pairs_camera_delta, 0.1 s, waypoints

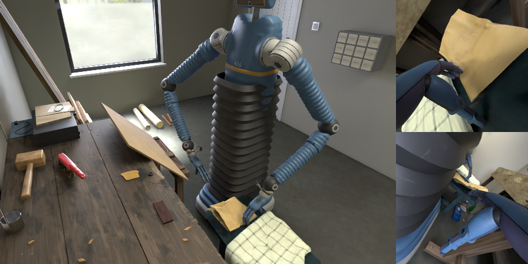R 18 315 1829, 13 93 33, 49 23 -84, 116, tips 16 -20 141, 26 152 119, 4 172 118, -17 156 119. L 334 509 1554, 0 88 48, 82 -28 50, 116, tips 15 27 139, 23 -111 142, 6 -109 142, -10 -112 137. Camera 1569, 1 -88 -48

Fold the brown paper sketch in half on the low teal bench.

R: position x=+0 y=+0 z=+0 rotation rx=-0.7 ry=+0.2 rz=-0.2 thumb thumb_x=+0 thumb_y=+0 thumb_z=+0 index index_x=+0 index_y=+0 index_z=+0 middle middle_x=+0 middle_y=+0 middle_z=+0 ring ring_x=+0 ring_y=-1 ring_z=+0 | L: position x=-5 y=+1 z=-2 rotation rx=+0.6 ry=-0.3 rz=-0.6 thumb thumb_x=+0 thumb_y=-1 thumb_z=+1 index index_x=+0 index_y=-1 index_z=+0 middle middle_x=+0 middle_y=-1 middle_z=+0 ring ring_x=+0 ring_y=+0 ring_z=+0
